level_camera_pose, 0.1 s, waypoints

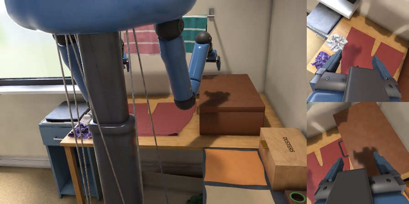R 283 408 1439, 24 80 55, 92 0 -40, 94. L -236 410 1524, -11 80 59, 98 0 19, 94. Base. Camera 1516, -3 38 92, 100 8 0
R571602610524580555592500460094 L441603631489580559598500519094 B500500500

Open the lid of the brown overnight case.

R572603610524580555592500460094 L442602631489580559598500518094
